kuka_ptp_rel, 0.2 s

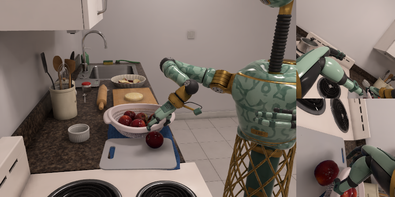R joints 134 71 48 140 57 97 -105, 339 -316 106, -12 -41 -90, 94 -33 2, 40, tips 13 3 97, 13 76 99, 6 37 62. L joints 142 56 32 112 55 -33 -47, 403 66 291, -20 -97 -9, -97 21 -12, 81, tips 13 10 103, 18 -89 104, 3 -89 105. Torso joints 727. Camera 1021 171 534, -74 -58 -35, -61 79 0

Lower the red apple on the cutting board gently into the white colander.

R: GRIP(47.2)
R: SET_thumb({thumb_x 0.6, thumb_y -5.5, thumb_z 4.6})
R: SET_index({index_x 1.8, index_y 6.7, index_z 4.9})
R: SET_middle({middle_x -1.5, middle_y 4.5, middle_z 18.8})
